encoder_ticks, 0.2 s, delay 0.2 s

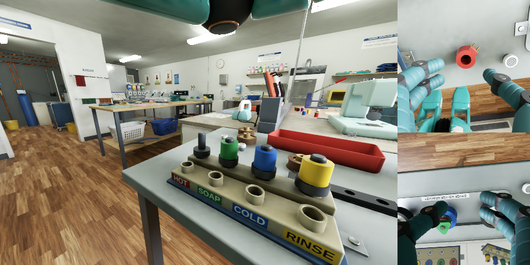R joints 120 89 -110 112 110 -78 -59, 405 -336 142, 1 0 -100, -15 99 -1, 40, tips 0 -29 146, 12 28 147, -12 28 146. L joints 101 21 -73 83 -85 89 -8, 412 -88 90, -1 -2 -100, -1 -100 2, 49, tips 0 34 145, 12 -32 146, -12 -32 146. Torso joints 484. Base. Camera 172 68 187, 66 70 -28, 73 -68 0
3412,3057,799,3319,3295,1164,1379,40,0,-29,146,12,28,147,-12,28,146,3197,2286,1214,2995,1077,3065,1958,49,0,34,145,12,-32,146,-12,-32,146,484,0,0,2048

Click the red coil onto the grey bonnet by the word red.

3412,3057,799,3319,3296,1165,1378,40,0,-29,146,12,28,147,-12,27,146,3185,2270,1203,2985,1063,3053,1899,49,0,33,145,12,-32,146,-12,-32,146,484,0,0,2048
